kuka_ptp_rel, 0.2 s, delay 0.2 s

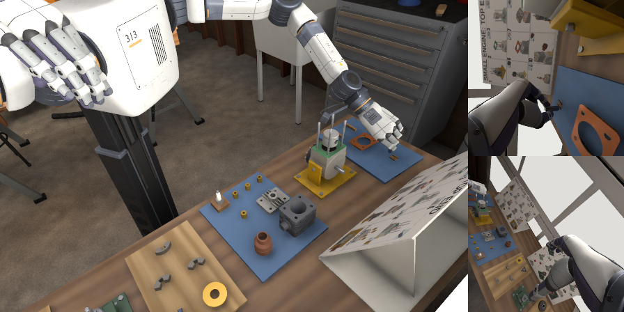R joints 51 117 1 129 -59 86 -145, 292 -344 495, 0 0 -100, 100 0 0, 96, tips 15 -12 123, 21 106 124, 4 106 125, -13 107 122, -28 104 102. L joints 83 33 -119 70 16 -14 38, 746 210 53, 58 29 -76, -52 85 -8, 0, tips 15 -36 124, 16 -58 125, 7 -44 65, -9 -41 57, -21 -41 52. Torso joints 803. Base. Camera 659 -577 668, -37 65 -67, 91 41 -10

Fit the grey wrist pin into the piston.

R: PTP_REL {A1 0.14, A2 -0.02, A3 -0.08, A4 0.02, A5 0.02, A6 0.05, A7 -0.01}
L: PTP_REL {A1 0.01, A2 0.04, A3 0.03, A4 0.09, A5 -0.03, A6 -0.06, A7 0.00}
L: GRIP(0.4)
L: SET_middle({middle_x 0.1, middle_y -1.1, middle_z -1.1})
L: SET_little({little_x -0.4, little_y -1.0, little_z -0.8})
